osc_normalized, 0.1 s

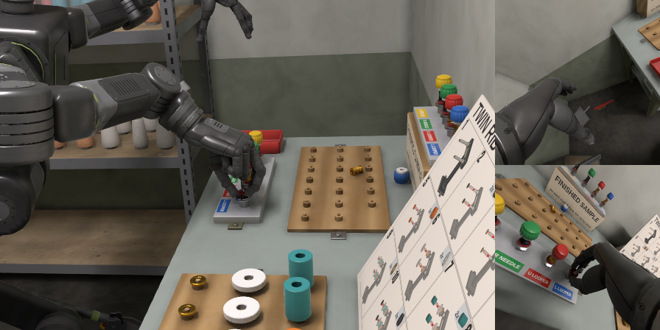R 436 -316 47, 13 -9 -99, 96 -26 15, 14, tips 16 33 124, 23 62 125, 6 60 125, -10 43 56, -22 42 51. L 468 252 196, 0 0 -100, -100 0 0, 96, tips 15 12 123, 21 -106 124, 4 -106 125, -13 -107 122, -28 -104 102. Base. Camera 363 -1309 508, 8 92 -39, 99 -12 -7

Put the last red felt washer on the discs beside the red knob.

[0.000, 0.000, 0.000, 0.000, 0.001, -0.007, 0.76, -0.001, -0.020, 0.004, 0.000, 0.016, 0.003, 0.000, 0.010, 0.000, 0.000, 0.000, 0.000, 0.000, 0.000, 0.000, 0.000, 0.000, 0.000, 0.000, 0.000, 0.000, -1.00, 0.000, 0.000, 0.000, 0.000, 0.000, 0.000, 0.000, 0.000, 0.000, 0.000, 0.000, 0.000, 0.000, 0.000, 0.000, 0.000, 0.000, 0.000]
